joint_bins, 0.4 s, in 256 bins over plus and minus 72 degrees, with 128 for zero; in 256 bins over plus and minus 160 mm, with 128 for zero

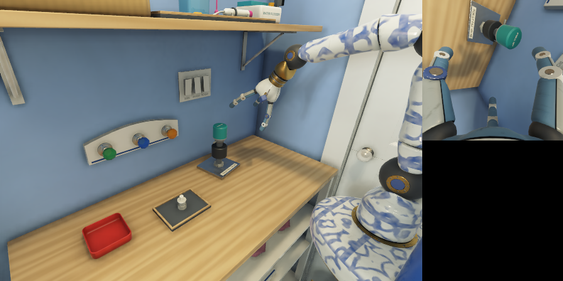R joints -3 1 9 107 9 39 0, 541 124 267, 50 21 -84, 85 5 52, 142, tips 0 -82 147, 71 41 147, -71 41 147. Torso joints 502. Camera -77 687 552, 76 -47 -45, -52 -85 2

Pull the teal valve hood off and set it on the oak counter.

99 134 113 125 114 122 128 255 128 128 128 128 128 128 128 128 128 128
